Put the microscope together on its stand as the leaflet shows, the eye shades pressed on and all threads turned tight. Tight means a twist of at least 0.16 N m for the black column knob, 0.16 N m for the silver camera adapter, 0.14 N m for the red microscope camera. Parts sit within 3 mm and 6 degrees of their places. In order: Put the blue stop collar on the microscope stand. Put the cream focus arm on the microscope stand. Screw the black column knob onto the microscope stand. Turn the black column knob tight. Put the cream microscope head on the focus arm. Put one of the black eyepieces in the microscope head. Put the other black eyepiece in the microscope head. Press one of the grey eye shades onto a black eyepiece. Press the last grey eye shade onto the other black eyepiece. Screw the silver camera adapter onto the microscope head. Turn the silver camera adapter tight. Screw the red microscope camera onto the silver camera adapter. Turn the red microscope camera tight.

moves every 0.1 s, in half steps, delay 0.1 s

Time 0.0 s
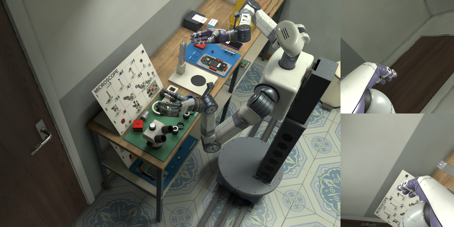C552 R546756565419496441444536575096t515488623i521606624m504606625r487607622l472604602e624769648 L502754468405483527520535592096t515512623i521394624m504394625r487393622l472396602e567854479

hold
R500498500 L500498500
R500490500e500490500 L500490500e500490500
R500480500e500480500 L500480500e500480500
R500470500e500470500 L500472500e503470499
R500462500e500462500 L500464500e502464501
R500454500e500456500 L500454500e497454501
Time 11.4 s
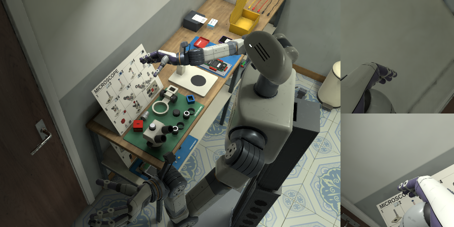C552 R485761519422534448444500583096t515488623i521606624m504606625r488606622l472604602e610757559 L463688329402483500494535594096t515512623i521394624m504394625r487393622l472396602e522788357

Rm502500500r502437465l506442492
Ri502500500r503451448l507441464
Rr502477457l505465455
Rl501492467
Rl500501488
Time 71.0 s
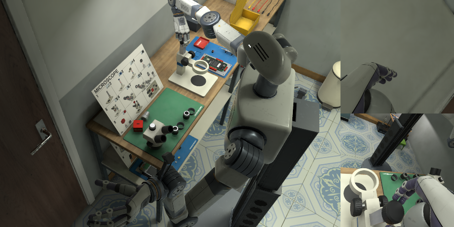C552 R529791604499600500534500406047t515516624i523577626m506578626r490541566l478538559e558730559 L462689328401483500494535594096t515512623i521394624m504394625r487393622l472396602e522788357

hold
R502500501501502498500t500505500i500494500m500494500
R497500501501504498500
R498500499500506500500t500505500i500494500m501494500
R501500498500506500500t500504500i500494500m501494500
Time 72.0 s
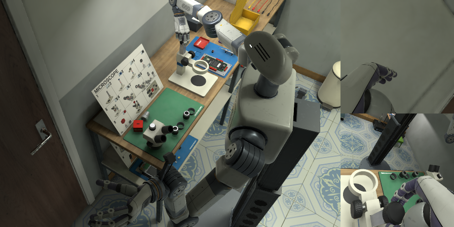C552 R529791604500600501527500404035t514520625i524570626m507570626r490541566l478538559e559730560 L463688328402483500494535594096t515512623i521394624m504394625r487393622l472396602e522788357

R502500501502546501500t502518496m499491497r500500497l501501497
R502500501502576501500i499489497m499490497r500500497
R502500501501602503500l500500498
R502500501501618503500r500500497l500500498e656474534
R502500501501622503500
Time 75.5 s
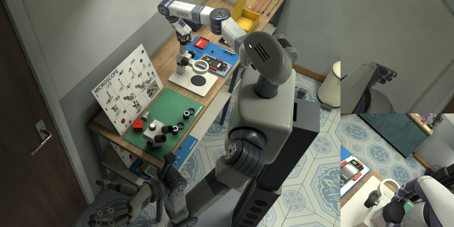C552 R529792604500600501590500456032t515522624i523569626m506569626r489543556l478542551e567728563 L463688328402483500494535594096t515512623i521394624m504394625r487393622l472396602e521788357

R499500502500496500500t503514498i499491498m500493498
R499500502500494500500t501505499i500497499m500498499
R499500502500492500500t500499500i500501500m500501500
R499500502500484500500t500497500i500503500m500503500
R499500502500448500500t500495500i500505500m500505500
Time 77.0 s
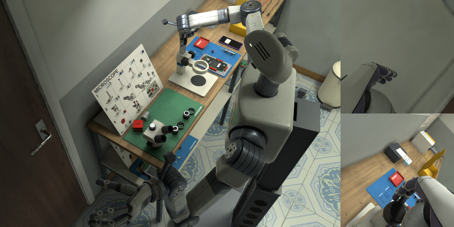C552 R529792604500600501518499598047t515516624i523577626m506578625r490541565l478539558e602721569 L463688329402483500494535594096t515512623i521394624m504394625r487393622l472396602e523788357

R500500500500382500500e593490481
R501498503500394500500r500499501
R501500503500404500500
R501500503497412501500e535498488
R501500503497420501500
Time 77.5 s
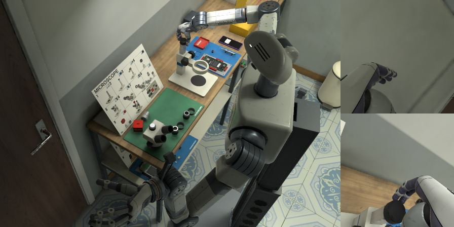C552 R529792603502600501433500574047t515516624i523577626m506578625r490540566l479539559e622719566 L463688329402483500494535594096t515512623i521394624m504394625r487393622l472396602e522788357

R500498504499428502500
R498498503499432502500
R501500503499432502500
R499500502500430500500
R499500502500430500500
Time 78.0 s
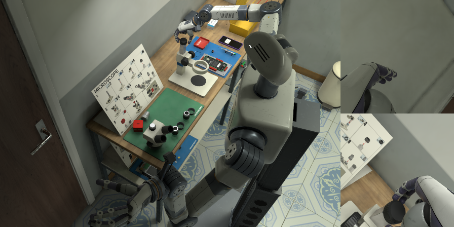C552 R530792604501600501403500523047t515516624i523577626m506578625r490540566l479539560e624719565 L463688329402483500494535594096t515512623i521394624m504394625r487393622l472396602e521788356

R498500499500422500500
R500500500500410500500e437506516
R498500499500398500500
R497500501498390499500e386506516 Le503500502
R497502501498382499500
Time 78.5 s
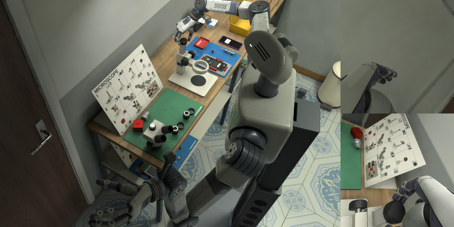C552 R530792604500600501412501452047t515516624i523577626m506578625r490540566l479539560e611720568 L463688329402483500494535594096t515512623i521394624m504394625r487393622l472396602e522788357

R496496502501378498500
R498500499499376497500
R501502498500378496500
R502502497500378496500
R502502497500380496500
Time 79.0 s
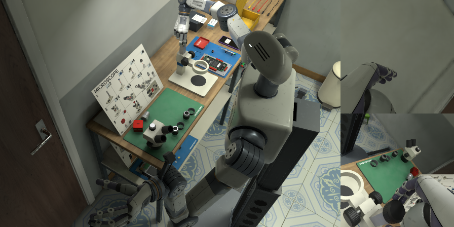C552 R529792604499600501494501400047t515516624i523577626m506578625r490540566l479539560e576726567 L462688329402483500494535594096t515512623i521394624m504394625r487393622l472396602e522788357

R502500497500390496500
R501500498500428496500
hold
hold
hold
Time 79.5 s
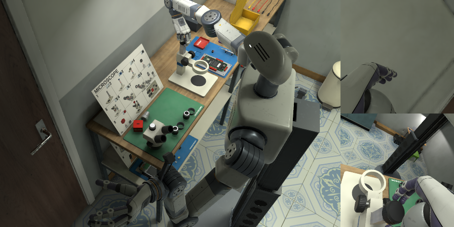C552 R529792604499600500553501415047t515516624i523577626m506578625r490540566l479539560e558729560 L462688328402483500494535594096t515512623i521394624m504394625r487393622l472396602e522788357

R500500500t500501500i500498500
R498500499501502498500t500505500i500494500m500496501
R500500500500504500500
R502500501500504500500t500505500i500494500m500496501
R502500501500506500500t500504500i500494500m500495500
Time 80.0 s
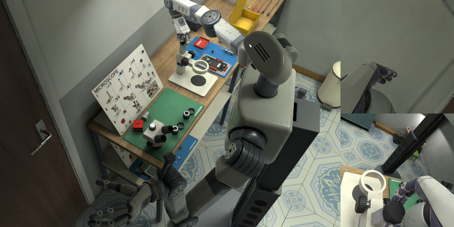C552 R529792604500600501552500415039t515519625i523572626m506575626r490540566l479539560e558729559 L462688329402483500494535594096t515512623i521394624m504394625r487393622l472396602e522788357

Rt500499500i500493500m500494500
R500500500500506500500i500499500m501494500
R500500500500510500500i500499499m501497500
R499500502500516500500t501509498i499494498m500498498r500500499
R499502502500528500500t501515497i499490498m499494497r500500497l500500497e508498502
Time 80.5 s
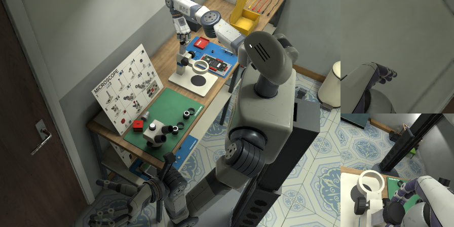C552 R530792604500600501546500411036t514519625i524570626m507570626r490540566l479539560e557729559 L463688328402483500494535594096t515512623i521394624m504394625r487393622l472396602e522788357

R499502502502544501500t501512498i499492498m499495497
R499500502502574501500t501511498i499491498m500493498r500500497l501500497
R499500502501598503500t502513498i499490498r500500497l501501498
R501500503501614503500t502515497m500492498l501501498
R501500503500616504500t502516497i498489498r500500497l500500498
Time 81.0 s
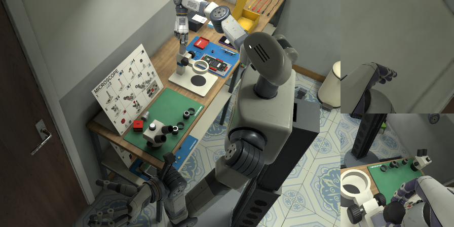C552 R530792604501600501493501400033t514521624i524568626m507570625r490540562l479540556e569726564 L463688328402483500494535594096t515512623i521394624m504394625r487393622l472396602e521788356

R501500503500620504500t502517496i498488497m499491497r500500497l500500498
R501500503501620503500l500500498
R501500503501618503500r500501497l500501498
R501500503501616503500
R501500503502606504500
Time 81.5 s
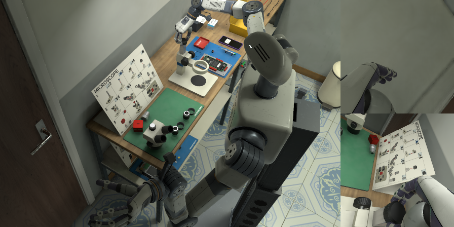C552 R529792604502600500413502450032t514522624i524568626m506570625r490540558l478541553e604721569 L463688328402483500494535594096t515512623i521394624m504394625r487393622l472396602e521788356

R502500504502594504500r500501499l500501499
R503500502502584501500
R503500502502576501500
R502500501502572501500r500501499l500500499
R503500502502568501500
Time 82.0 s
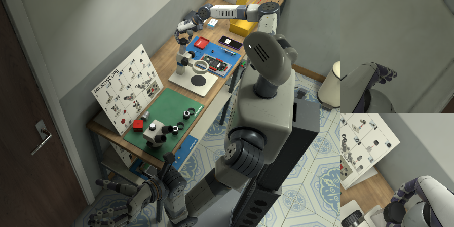C552 R529792604501600500402501521032t514522624i524568626m506570625r490541557l478542551e622720566 L462688329402483500494535594096t515512623i521394624m504394625r487393622l472396602e521788356

R503500502502570501500
R502500501502572501500
R502500501503572499500
R502500501503580499500
R502500501503594499500
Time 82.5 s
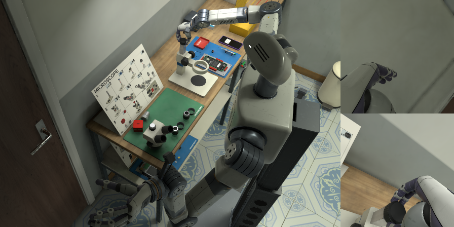C552 R529792604500600500431500572032t514522624i524568626m506570625r490542556l478542551e624719565 L462688329402483500494535594096t515512623i521394624m504394625r487393622l472396602e521788356

R502500501502604501500
R503500499500612500500e422508519
R503500499501616498500
R503500499501618498500t503517497m500492498r499501500e396504515
R503500499501618498500
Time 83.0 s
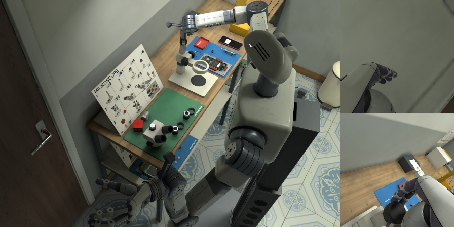C552 R529792604499600500502500600032t514522624i524568626m506570625r490542556l478542551e609721569 L462688329402483500494535594096t515512623i521394624m504394625r487393622l472396602e522788357

R501500498501618498500
R501500498501618498500
R501500498501616498500t507517496m500491497e401512490
R502500497498596499500t510516497i497488497m500490497
R502498497498556499500t512516497
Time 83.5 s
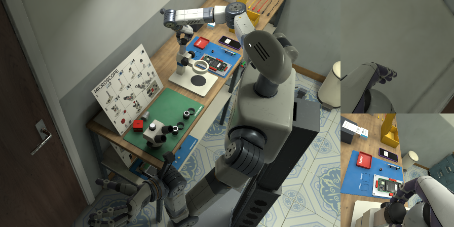C552 R529792605500600501589500546031t508523624i526567626m507571626r489543556l478542551e585723569 L462688329402483500494535594096t515512623i521394624m504394625r487393622l472396602e522788357

R503498495498522499500t515516497
Rt516517496i496488496
hold
hold
hold
R498498499500512500500
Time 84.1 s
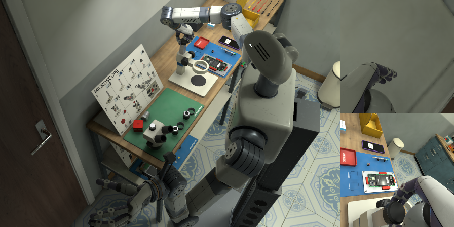C552 R530792604500600501595499532031t508522624i525567626m507569625r489543556l478542551e580724568 L463688329402483500494535594096t515512623i521394624m504394625r487393622l472396602e522788357

R498500499500520500500
R498500499500518500500
Rt516518496m499493497
hold
hold
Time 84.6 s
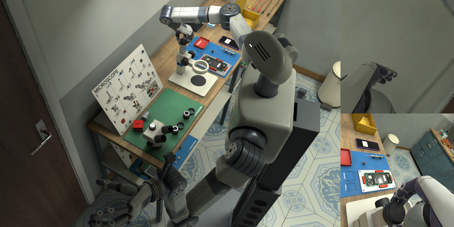C552 R530792604500600501597499524031t508523624i525568626m506569625r489543556l478542551e578725567 L463688329402483500494535594096t515512623i521394624m504394625r487393622l472396602e522788357

R497498501500502500500t508509499i498493498m500496499
R497498501500500500500t499500500i500499500m501500500
R497500501500496500500t500498500i500502500m501502500
R498500499500490500500t501495500i500504500m500504500
R500500500500470500500t504489500i500512499m500510500r500499502l500499501
R500500500500448500500t505487501i500518499m500516500r500500504l501497503
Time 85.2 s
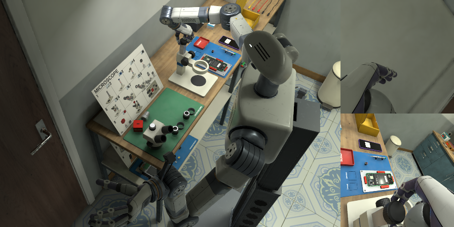C552 R529792604500600501595500530038t507519624i525572626m507573625r489543556l478542551e579725567 L463688329402483500494535594096t515512623i521394624m504394625r487393622l472396602e522788357

R502500501500434500500t506491501i499513500m500513500r500499504l500499504
R501494498500434500500i499505500m500505500r500498506l501499503
R500470496500454500500t503500500i499499500l501500506
R495446485500476500500i499498500r500499504
R484448453497482501500
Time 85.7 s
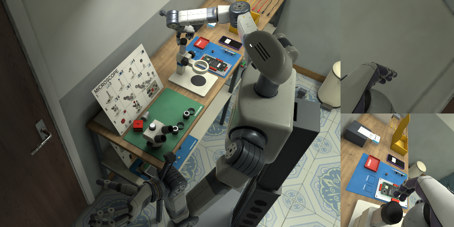C552 R529789603500600501573499569061t514509624i524585625m507585625r490540563l479539557e589723569 L463688329402482500494535594096t515512623i521394624m504394625r487393622l472396602e522788357

R472468418494474499500r500500502e506488501
R467490395492466498500e497490501
R465502391492462498500e487494499
R465512394492462498500
R465516398491460499500
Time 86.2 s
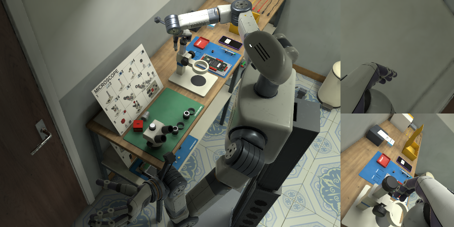C552 R523783582501600496553502585060t514509624i524584625m507585625r490540566l479539559e590720569 L463688328402483500494535594096t515512623i521394624m504394625r487393622l472396602e522788357

R468518402491460499500
R469518407491460499500
R471518408491458499500
R469516412491458499500e470502496
R470516413489460498500e466502494
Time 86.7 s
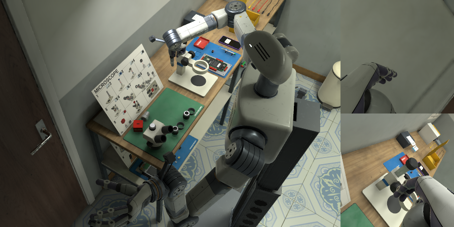C552 R515788559504599491522508597060t514509624i524584625m507585625r490540566l479539559e584722569 L463688329402483500494535594096t515512623i521394624m504394625r487393622l472396602e522788357

R469516414489460498500e458500492
R471516415491460499500
R473518416491460499500
R471516415491460499500
R472518414491458499500
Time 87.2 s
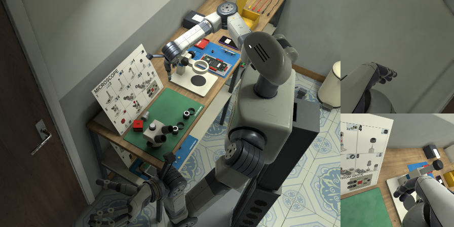C552 R509792538510598486489515598060t514509624i524584625m507585625r490540566l479539559e575723567 L463688329402482500494535594096t515512623i521394624m504394625r487393622l472396602e521788356

R471516415491458499500
R472516414491460499500
R470516413491460499500e448504478
R470518410491460499500
R468518409491460499500
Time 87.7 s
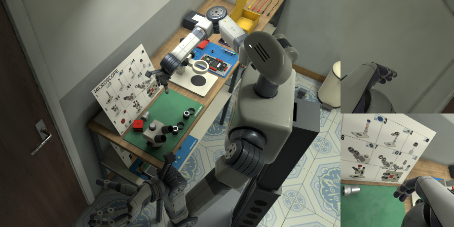C552 R502796517516597483456522587060t514509624i524584625m507585625r490540566l479539559e563726562 L462688329402483500494535594096t515512623i521394624m504394625r487393622l472396602e521788357

R468522404491460499500
R467524399491458499500
R466528396491460499500e434518454
R464532395493462500500e433518449
R466538401493466500500e438524444
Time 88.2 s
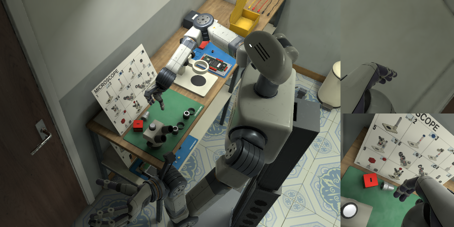C552 R494802493523596483430528566060t514509624i524584625m507585625r490540566l479539559e548729553 L463688329402483500494535594096t515512623i521394624m504394625r487393622l472396602e522788357

R473550419494472499500e452534451
R481556442496478500500e469534463
R492542470e484524479
R497516489
R500502500499500502500
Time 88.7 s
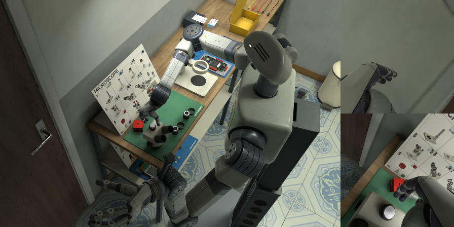C552 R490812477527595485419531551060t514509624i524584625m507585625r490540566l479539559e537736542 L462688329402483500494535594096t515512623i521394624m504394625r487393622l472396602e522788357

hold
hold
R500516500
R500532500
R500544500498500499500
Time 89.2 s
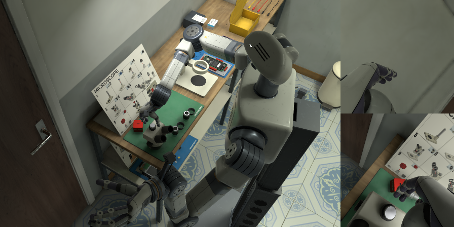C552 R490814477526595485419530550060t514509624i524584625m507585625r490540566l479539559e537737542 L463688329402483500494535594096t515512623i521394624m504394625r487393622l472396602e522788357

R500542500
R500534500
R500524500
R500514500
hold
